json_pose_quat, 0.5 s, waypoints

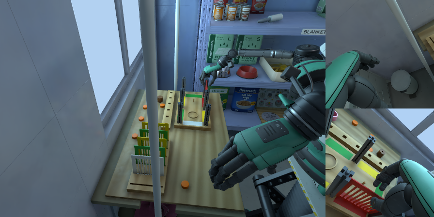R 346 -612 172, 7 0 -100, 100 0 7, 20, tips 15 29 124, 24 64 125, 6 64 125, -10 40 62, -21 40 55. L 349 199 418, 0 0 -100, -98 -18 0, 96, tips 15 12 123, 21 -106 124, 4 -106 125, -13 -107 122, -28 -104 102. Base. Camera 473 465 754, 11 -80 -59, -99 -12 -1
{"right": {"position": [0.346, -0.612, 0.172], "rotation": [0.026, 0.706, 0.707, 0.026], "gripper": 0.020, "thumb": [0.015, 0.029, 0.124], "index": [0.024, 0.064, 0.125], "middle": [0.006, 0.064, 0.125], "ring": [-0.010, 0.040, 0.062], "little": [-0.021, 0.040, 0.055]}, "left": {"position": [0.349, 0.199, 0.418], "rotation": [0.001, -0.770, 0.639, -0.001], "gripper": 0.096, "thumb": [0.015, 0.012, 0.123], "index": [0.021, -0.106, 0.124], "middle": [0.004, -0.106, 0.125], "ring": [-0.013, -0.107, 0.122], "little": [-0.028, -0.104, 0.102]}, "base": [0.000, 0.000, 0.000]}

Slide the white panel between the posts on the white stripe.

{"right": {"position": [0.386, -0.526, 0.225], "rotation": [0.022, 0.562, 0.826, 0.030], "index": [0.024, 0.065, 0.125], "ring": [-0.010, 0.040, 0.066], "little": [-0.022, 0.040, 0.059]}}
